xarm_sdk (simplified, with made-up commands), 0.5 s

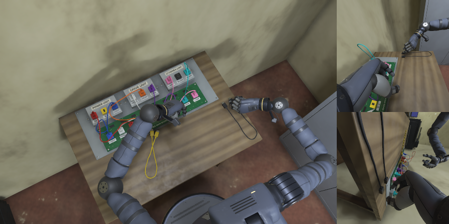R 516 -380 43, 84 8 -54, -9 100 0, 14, tips 15 26 124, 15 67 125, 6 43 74, -10 40 66, -21 39 59. L 515 -75 182, -33 -20 -92, -50 86 0, 16, tips 15 -25 125, 15 -68 125, 7 -43 74, -10 -40 66, -21 -39 60. Base. Camera 152 223 1489, 30 -19 -94, -47 -88 3
right.set_servo_cartesian([516.2, -379.8, 43.0, 179.8, 57.1, -175.1])
right.set_gripper_position(121)
right.move_thumb(14.9, 26.4, 123.9)
right.move_index(15.4, 66.9, 125.4)
right.move_middle(6.4, 43.3, 73.9)
right.move_ring(-9.7, 40.5, 65.6)
right.move_little(-21.2, 38.8, 59.4)
left.set_servo_cartesian([515.3, -74.5, 181.6, -179.7, -22.7, -149.9])
left.set_gripper_position(143)
left.move_thumb(14.8, -24.7, 124.8)
left.move_index(15.1, -68.4, 125.4)
left.move_middle(6.6, -43.3, 73.9)
left.move_ring(-9.9, -40.1, 65.7)
left.move_little(-21.5, -38.8, 59.6)
base.move(0.0, 0.0, 0.0)

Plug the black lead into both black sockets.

right.set_servo_cartesian([516.3, -379.6, 34.8, 179.8, 57.1, -175.0])
right.set_gripper_position(119)
right.move_thumb(14.8, 26.4, 123.9)
right.move_index(15.2, 66.6, 125.4)
right.move_middle(6.3, 43.1, 73.9)
right.move_ring(-9.8, 40.6, 65.6)
right.move_little(-20.9, 38.9, 58.6)
left.set_servo_cartesian([515.2, -74.0, 180.7, -179.8, -22.7, -149.8])
left.set_gripper_position(142)
left.move_thumb(14.8, -24.8, 124.8)
left.move_index(15.1, -68.9, 125.3)
left.move_middle(6.5, -43.4, 74.1)
left.move_ring(-9.9, -40.2, 65.9)
left.move_little(-21.3, -39.0, 59.7)
